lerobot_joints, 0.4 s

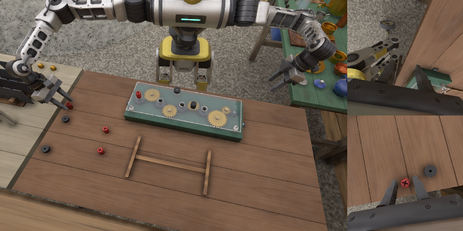R joints 91 88 -105 74 -61 80 -99, 363 -520 874, 7 42 -90, 98 -17 0, 38. L joints 129 110 -118 123 -74 99 -74, 260 373 948, -3 -37 -93, 100 -9 0, 48. Torso joints 378. Base. Camera 809 -50 1559, -51 0 -86, -4 100 2
{"right_j1.pos": 91.2, "right_j2.pos": 87.9, "right_j3.pos": -104.9, "right_j4.pos": 74.1, "right_j5.pos": -60.6, "right_j6.pos": 80.0, "right_j7.pos": -99.4, "right_grip.pos": 34, "left_j1.pos": 129.4, "left_j2.pos": 109.6, "left_j3.pos": -118.5, "left_j4.pos": 123.2, "left_j5.pos": -73.7, "left_j6.pos": 99.0, "left_j7.pos": -74.5, "left_grip.pos": 44, "t1.pos": 378.4, "forward.pos": 0.0, "left.pos": 0.0, "turn_left.pos": 0.0}

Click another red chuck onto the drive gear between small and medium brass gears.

{"right_j1.pos": 89.5, "right_j2.pos": 87.3, "right_j3.pos": -105.8, "right_j4.pos": 73.6, "right_j5.pos": -59.6, "right_j6.pos": 77.8, "right_j7.pos": -100.6, "right_grip.pos": 34, "left_j1.pos": 129.4, "left_j2.pos": 109.6, "left_j3.pos": -118.5, "left_j4.pos": 123.2, "left_j5.pos": -73.7, "left_j6.pos": 99.0, "left_j7.pos": -74.5, "left_grip.pos": 44, "t1.pos": 378.4, "forward.pos": -0.2, "left.pos": 0.0, "turn_left.pos": 0.0}
